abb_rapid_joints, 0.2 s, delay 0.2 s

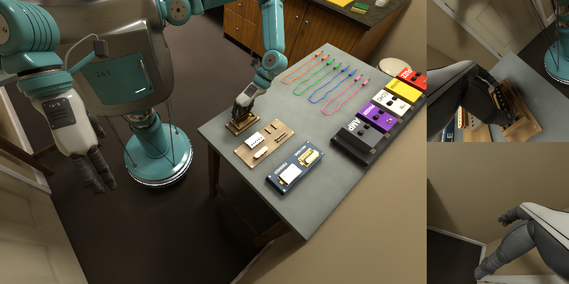R joints 116 16 -77 89 70 -96 69, 552 -32 349, 0 0 -100, 100 0 0, 96, tips 15 -12 123, 21 106 124, 4 106 125. L joints 21 102 -45 112 135 -42 -87, 340 398 54, 2 1 -100, -31 95 0, 40, tips 15 -9 124, 15 -84 125, 6 -44 63. Torso joints 264. Base. Camera 795 92 700, -49 20 -85, 37 93 1
T_ROB_R: MoveAbsJ [116.0,16.2,-76.9,88.8,70.2,-96.4,69.3], vmax, fine, tool0;
T_ROB_R: g_MoveTo 96.0;
T_ROB_R: Set_thumb [15.0,-12.0,123.1];
T_ROB_R: Set_index [21.2,105.6,124.3];
T_ROB_R: Set_middle [4.0,106.3,125.3];
T_ROB_L: MoveAbsJ [21.2,101.5,-44.5,112.2,135.2,-42.0,-87.2], vmax, fine, tool0;
T_ROB_L: g_MoveTo 40.5;
T_ROB_L: Set_thumb [15.3,-8.9,124.3];
T_ROB_L: Set_index [15.1,-84.4,125.2];
T_ROB_L: Set_middle [6.0,-44.4,62.9];
Set_torso [263.6];
Set_base [0.0,0.0,0.0];

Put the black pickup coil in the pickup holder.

T_ROB_L: MoveAbsJ [20.7,100.3,-44.7,111.5,134.3,-41.6,-87.3], vmax, fine, tool0;
T_ROB_L: g_MoveTo 25.5;
T_ROB_L: Set_thumb [14.3,-19.9,124.3];
T_ROB_L: Set_index [15.8,-73.6,124.6];
T_ROB_L: Set_middle [6.0,-45.4,62.8];
